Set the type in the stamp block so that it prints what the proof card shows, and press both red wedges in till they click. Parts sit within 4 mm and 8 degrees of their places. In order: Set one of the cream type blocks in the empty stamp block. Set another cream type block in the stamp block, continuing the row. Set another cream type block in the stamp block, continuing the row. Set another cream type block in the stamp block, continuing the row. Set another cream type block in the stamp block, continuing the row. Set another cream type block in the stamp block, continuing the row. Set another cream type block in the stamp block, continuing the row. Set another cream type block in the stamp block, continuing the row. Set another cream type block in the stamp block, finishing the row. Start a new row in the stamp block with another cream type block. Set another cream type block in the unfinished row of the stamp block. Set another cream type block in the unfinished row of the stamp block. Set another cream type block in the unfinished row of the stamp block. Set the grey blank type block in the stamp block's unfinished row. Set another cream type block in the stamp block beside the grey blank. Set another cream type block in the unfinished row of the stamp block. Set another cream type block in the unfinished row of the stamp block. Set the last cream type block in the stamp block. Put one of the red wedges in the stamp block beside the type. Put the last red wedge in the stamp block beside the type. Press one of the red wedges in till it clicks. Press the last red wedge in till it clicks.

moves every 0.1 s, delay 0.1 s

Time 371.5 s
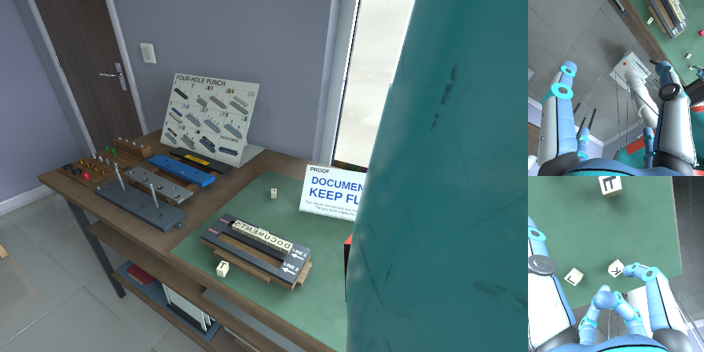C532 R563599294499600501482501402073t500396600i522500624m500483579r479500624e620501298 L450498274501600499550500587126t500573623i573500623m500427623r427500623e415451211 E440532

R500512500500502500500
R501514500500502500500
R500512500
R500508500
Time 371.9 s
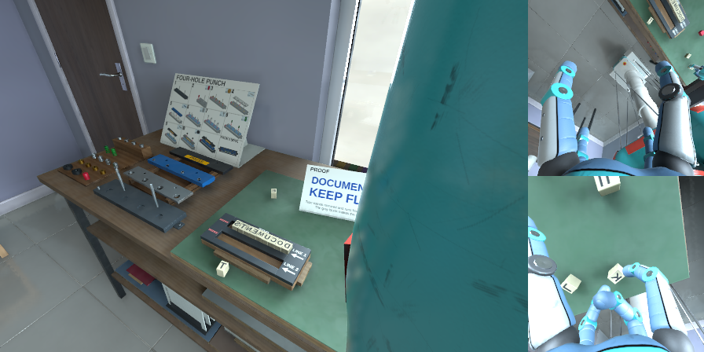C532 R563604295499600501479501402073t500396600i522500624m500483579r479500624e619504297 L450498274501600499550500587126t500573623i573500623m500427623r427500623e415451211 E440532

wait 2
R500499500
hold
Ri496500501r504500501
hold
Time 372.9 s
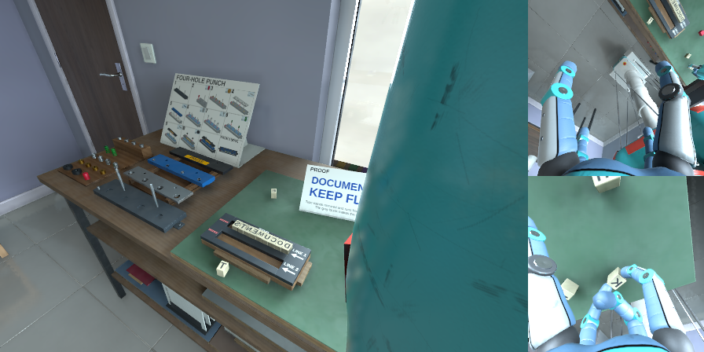C532 R563606295499600501478501402073t500396600i518500625m500483579r483500625e619506297 L450498274501600499550500587126t500573623i573500623m500427623r427500623e415451211 E440532

Ri493500497r507500497
Ri492500497r508500497
hold
Ri492500497
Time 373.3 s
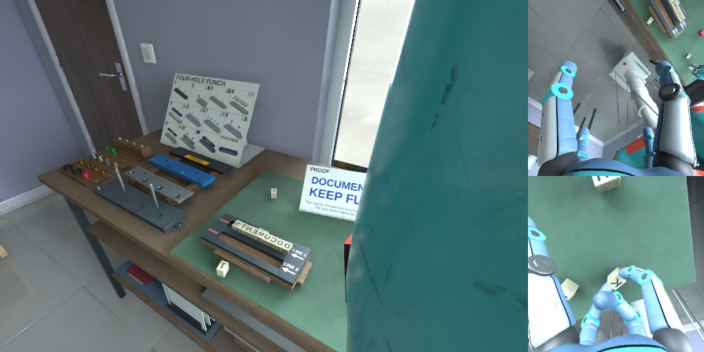C532 R563606295499600501478501402073t500396600i516500624m500483579r484500624e619506297 L450498274501600499550500587126t500573623i573500623m500427623r427500623e415451211 E440532

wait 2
R496492503500497500500
R489485507500493500500
R476481517500485500500
R464480526500478500500e479507542
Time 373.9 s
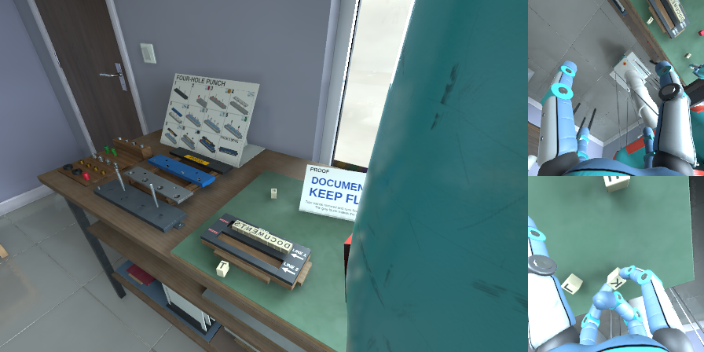C532 R561604296499600501483501401073t500396600i516500624m500483579r484500625e618505300 L450498274501600500550500587126t500573623i573500623m500427623r427500623e415451211 E440532

R454483532500472500500e469511549
R450487535500468500500e461513551
R448491536500467500500
R448494536500467500500
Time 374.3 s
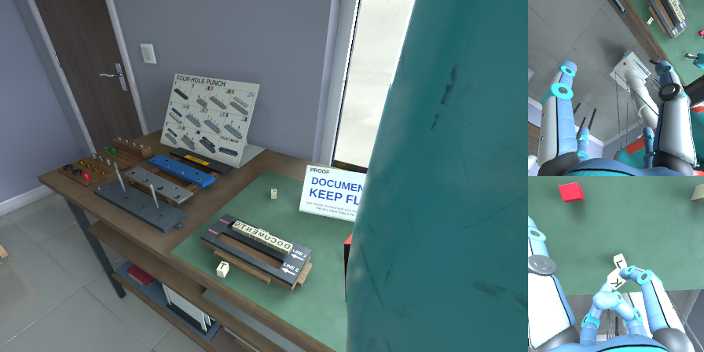C532 R542597309498600501522501403073t500396600i516500624m500483579r484500625e606509320 L450498274501600500550500587126t500573623i573500623m500427623r427500623e415452211 E440532

R448497537500467500500
R448498536500468500500
R451498533500470500500e457507524
R457499529500474501500e463507517
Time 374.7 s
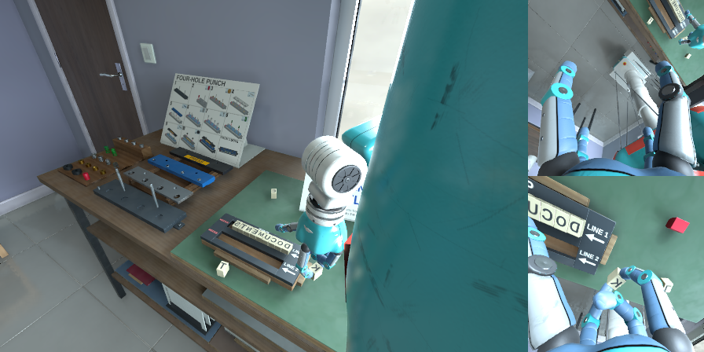C532 R519596324499600500565501424073t500396600i516500624m500483579r484500625e585513337 L450498274501600500550500587126t500573623i573500623m500427623r427500623e415452211 E440532

R471499520500481501500
R484499511500489500500
R494499504
R499499501
